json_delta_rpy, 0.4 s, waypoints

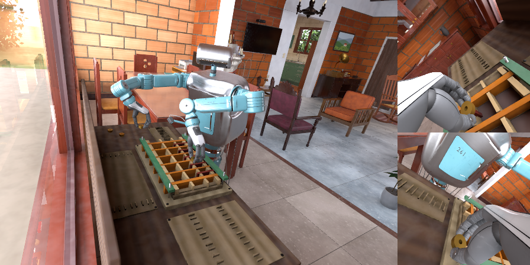R 548 -87 105, 0 0 -100, -78 63 0, 23, tips 16 26 124, 24 64 126, 7 63 125. L 546 323 106, 0 1 -100, -16 -99 -1, 23, tips 15 -28 124, 24 -66 125, 7 -67 126. Base. Camera 1161 868 586, -69 -60 -40, -69 71 13

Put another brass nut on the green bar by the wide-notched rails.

{"right": {"position": {"x": 0.2, "y": 1.7, "z": -0.1}, "rotation": {"roll": -0.1, "pitch": 0.0, "yaw": 0.0}, "grip": 0.08, "thumb": {"thumb_x": 0.5, "thumb_y": 10.6, "thumb_z": -2.7}, "index": {"index_x": -0.9, "index_y": -4.9, "index_z": -1.3}, "middle": {"middle_x": -0.2, "middle_y": -4.8, "middle_z": -1.9}}, "left": {"position": {"x": 0.5, "y": 1.7, "z": -0.8}, "rotation": {"roll": -0.1, "pitch": 0.0, "yaw": 0.0}, "grip": 0.08, "thumb": {"thumb_x": 0.9, "thumb_y": -10.4, "thumb_z": -2.6}, "index": {"index_x": -0.4, "index_y": 4.8, "index_z": -1.7}, "middle": {"middle_x": -0.2, "middle_y": 5.4, "middle_z": -1.6}}, "base": {"forward": 24.9, "left": 91.0, "turn_left": -7.5}}
